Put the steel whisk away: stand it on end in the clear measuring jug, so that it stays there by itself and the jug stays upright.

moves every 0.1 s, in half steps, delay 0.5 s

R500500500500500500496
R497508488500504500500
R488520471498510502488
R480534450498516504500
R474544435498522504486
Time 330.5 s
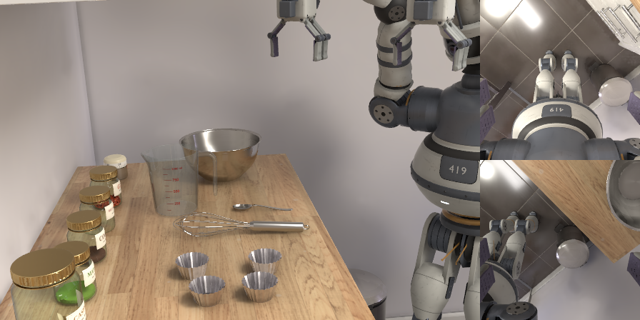C517 R532547603500600500424500564120e592519615 L595547554500600500424500564120e654523552

R472552423497526504500
R472556415497528506492
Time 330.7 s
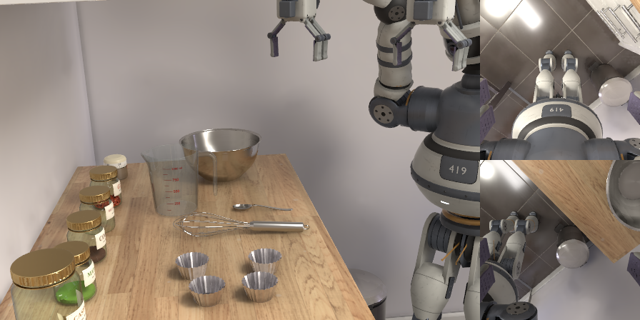C517 R532547602500600500424500565120e591520615 L595547555500600500424500565120e654523552

R473558413497528506500
R475562412495530507492
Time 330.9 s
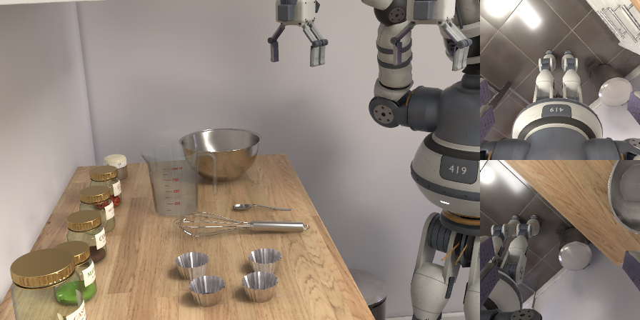C517 R530551597499600499428499569108e591521612 L595547554500600500424500565120e654523552

R479564414495530507500e487530461
R484566415495528507493e488526469
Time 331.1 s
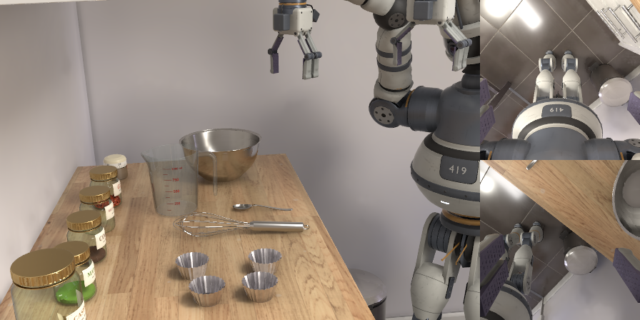C517 R527556589497600499435499576100e589524607 L595547554500600500424500565120e654523552

R488566415495528509500e487522475
R492568414495528509493e485524476
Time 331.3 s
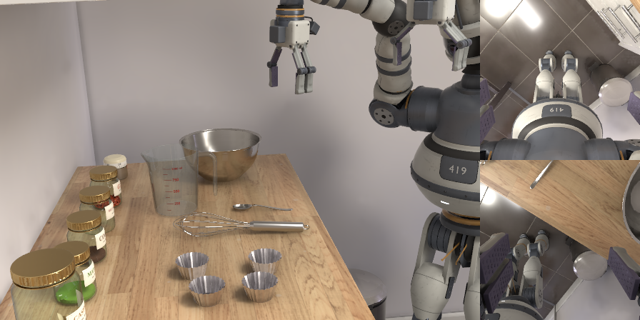C517 R524563580495600499444498583092e587527602 L595547554500600500424500565120e654523552

R496570416497528506500e483528480
R500568415495528507494e477530477
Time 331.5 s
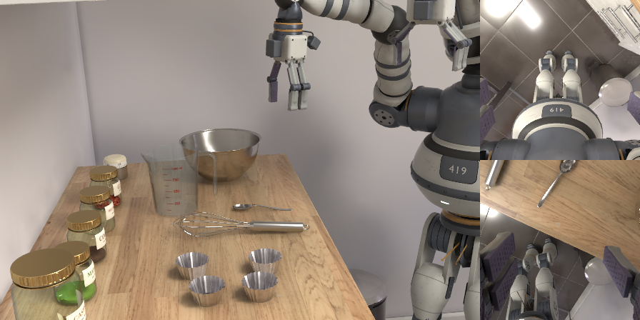C517 R522570571493600499453498588084e585531597 L595547554500600500424500565120e654523552

R500572417495528507500e475536477
R499578422495526507500e471542475
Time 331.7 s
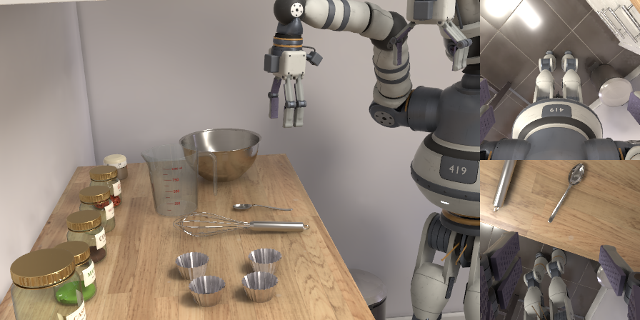C517 R520577562490600499463498593076e584533595 L595547554500600500424500565120e654523552

R496582436495522505500e475544475
R492582453495518505500
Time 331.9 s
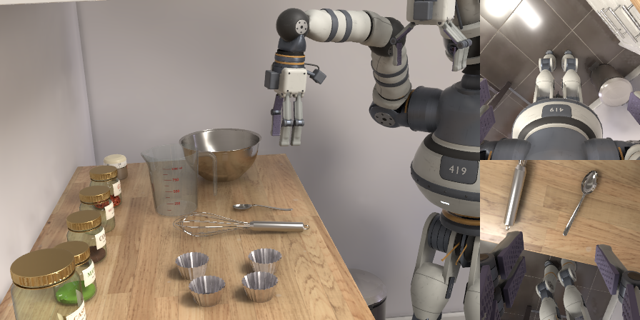C517 R520584553488599499473497596069e582537592 L595547554500600500424500565120e654523552

R491576473496512502500
R490564487498506502497
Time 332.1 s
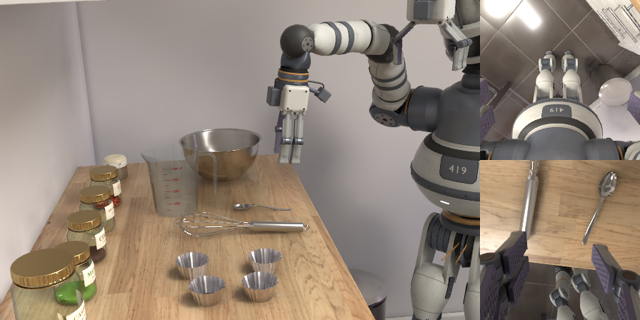C517 R520592545486599500483498599063e579541589 L595547555500600500424500565120e654523552

R491538495
R498516498
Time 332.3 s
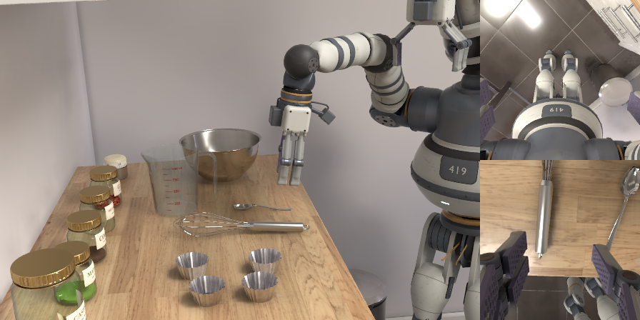C517 R520600537484599500492498600063e576546586 L595547554500600500424500565120e654523552

R500502500498500500500
hold
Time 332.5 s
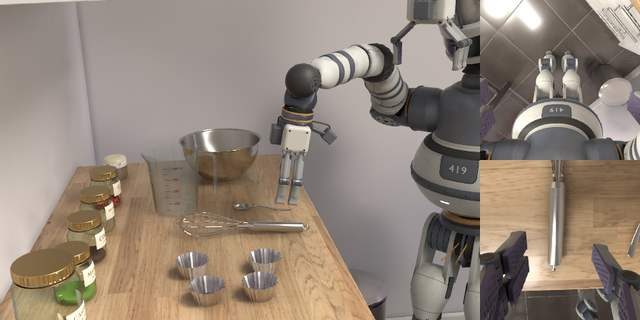C517 R519609534483599500497499600063e574551584 L595547554500600500424500565120e654523552

hold
hold
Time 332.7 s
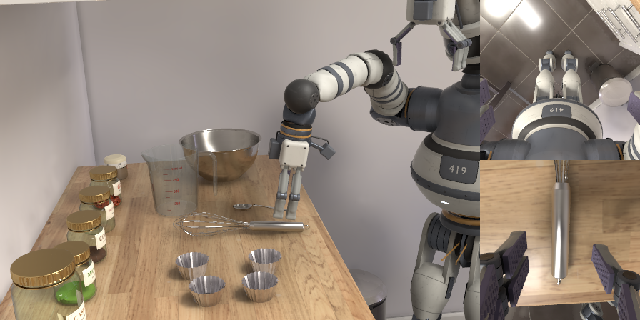C517 R518614534483599501498499600063e574552583 L595547554500600500424500565120e654523552

R500502500
R500520502500502500500e495496505
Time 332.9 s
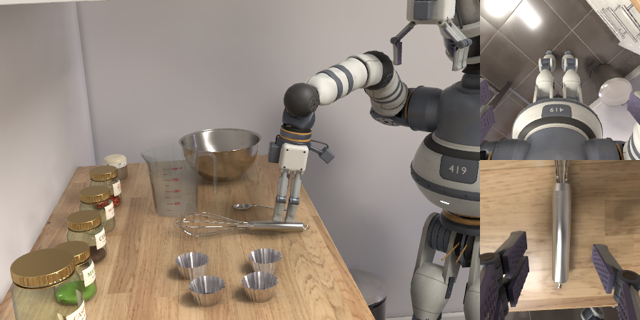C517 R518614534483598500498500600060e574552583 L595547554500600500424500565120e654523552

R500538504e493498505
R498542502500502500500e494504501
R496532500
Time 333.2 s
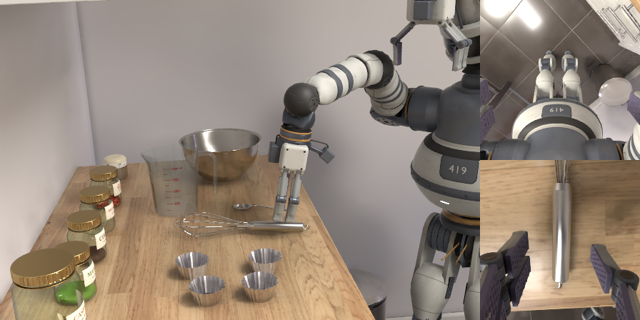C517 R518614534483599500498500600060e574552583 L595547554500600500424500565120e654523552

R498524500
hold
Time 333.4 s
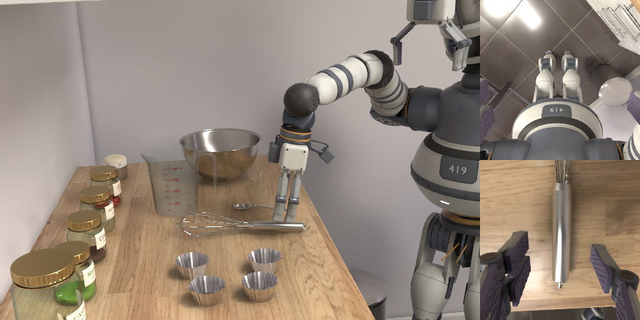C517 R518616534483599500499500600060e574552583 L595547554500600500424500565120e654523552

hold
R500500500500500500460
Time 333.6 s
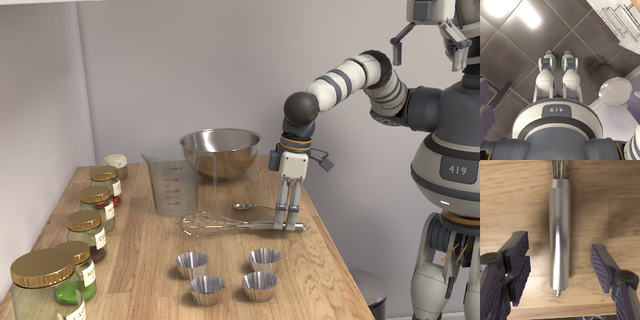C517 R518620534483598500499500600060e573552583 L595547554500600500424500565120e654523552

R500500500500500500460
R500500500500500500460
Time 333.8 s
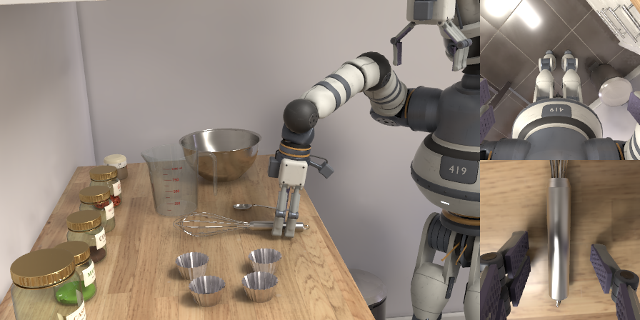C517 R517623534483599500500500600060e572553583 L595547554500600500424500565120e654523552

hold
R500500500500500500460
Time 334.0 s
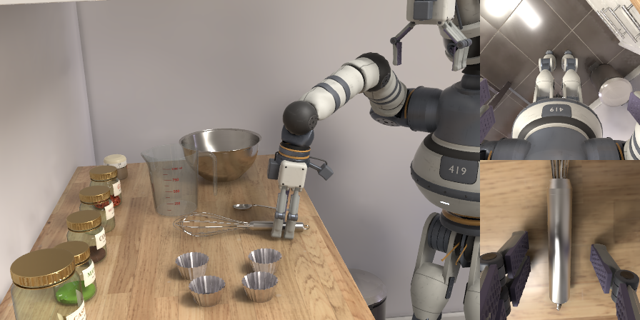C517 R517623534483599500499500600060e572553583 L595547554500600500424500565120e654523552

R500500500500500500462
hold
hold
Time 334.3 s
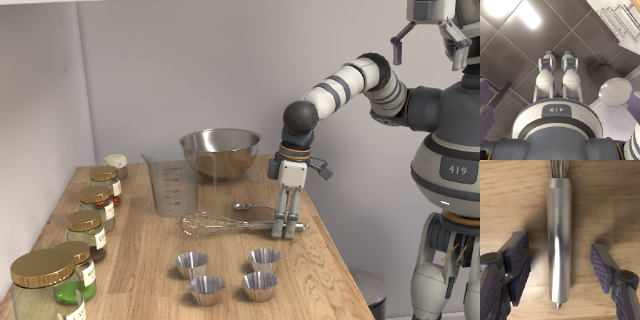C517 R517623534483599500500500600060e572553583 L595547554500600500424500565120e654523552

hold
hold
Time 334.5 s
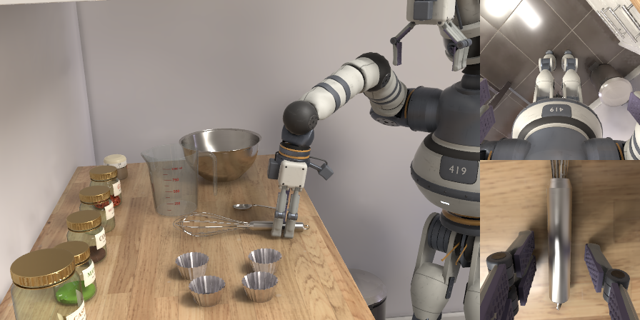C517 R518623534483599500499500600025e572553583 L595547554500600500424500565120e654523552

hold
hold
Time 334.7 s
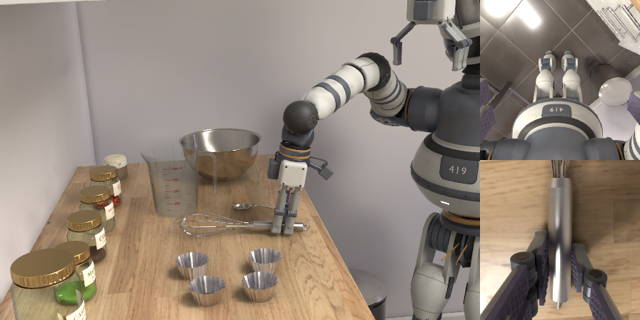C517 R517623534483599500499500600020e572553583 L595547554500600500424500565120e654523552

R502478498496502498500
R503454494489506495500
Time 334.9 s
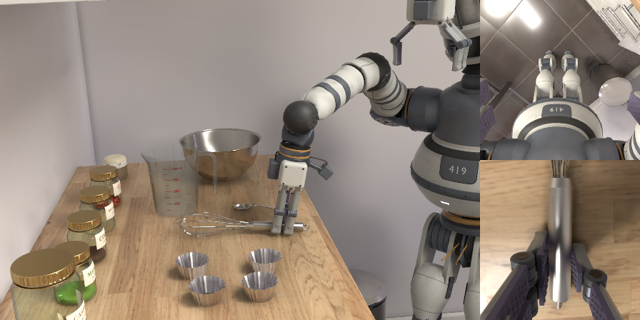C517 R517623534483599500499500600019e572553583 L595547554500600500424500565120e654523552

R505426491483512494500
R503410492479514490500
R499402492474516489500
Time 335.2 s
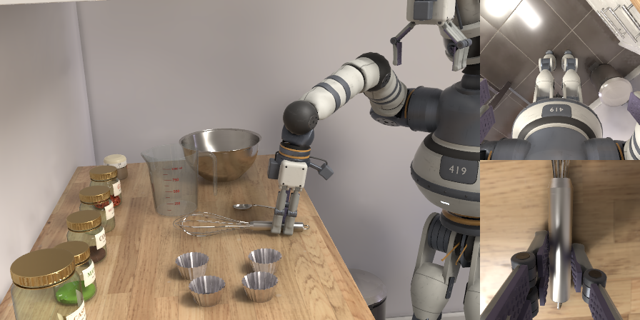C517 R517623534483599500499500600019e572553583 L595547554500600500424500565120e654523552

R493400495472518487500
R490404497470520486500
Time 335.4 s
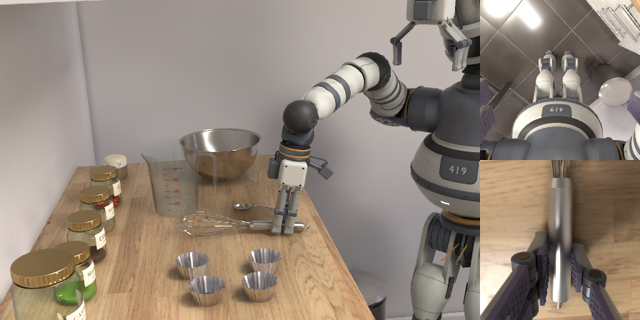C517 R518620534484599498501502600019e572551584 L595547554500600500424500565120e654523552

R486408502470520486500
R483414506470518487500
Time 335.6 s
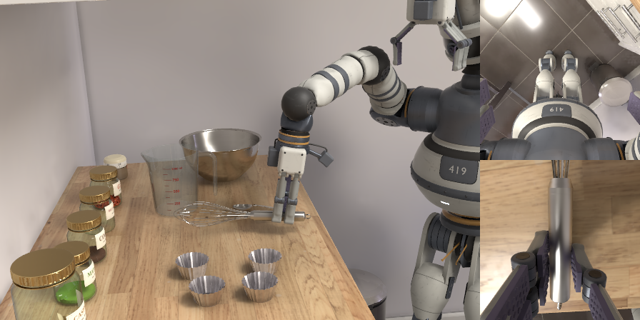C517 R518611533486599492506509599019e572547587 L595547554500600500424500565120e654523552

R479418509470518487500
R477424511470520487500
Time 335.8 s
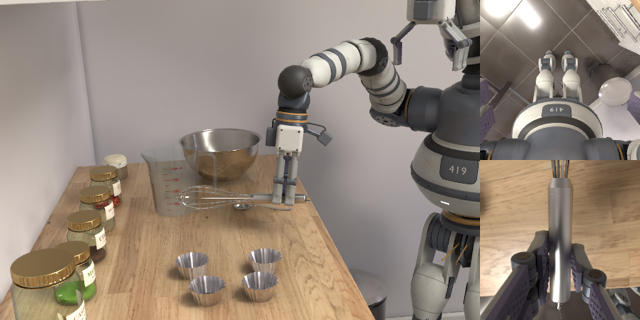C517 R518601532489598483512518598019e571543591 L595547554500600500424500565120e654523552

R474428515470520487500
R470432518470520487500
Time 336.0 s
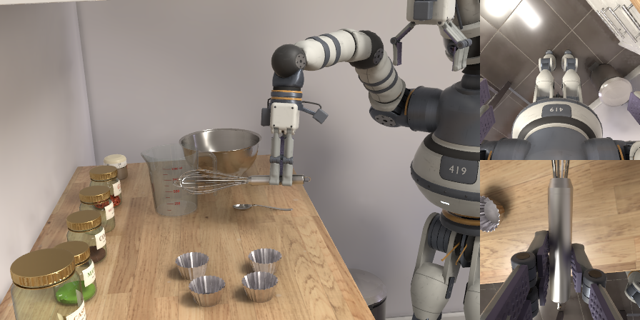C517 R517591532493596473521528594019e568540596 L595547554500600500424500565120e654523552

R470438520470518487500
R468442522470518487500
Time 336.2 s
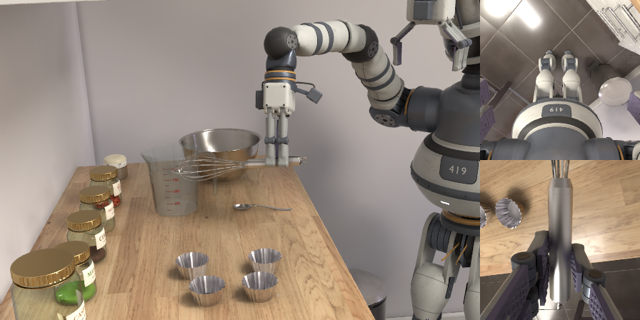C517 R515582533495593463528537589019e567537600 L595547554500600500424500565120e654523552

R467444526470520487500
R465450528472520487500
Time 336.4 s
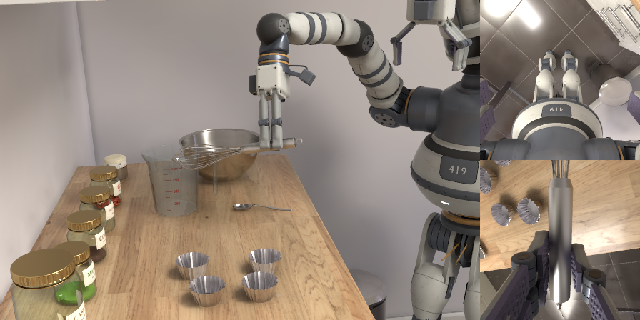C517 R512574534496588454537544582019e565535605 L595547554500600500424500565120e654523552

R463452529470520487500
R463458531470518487500
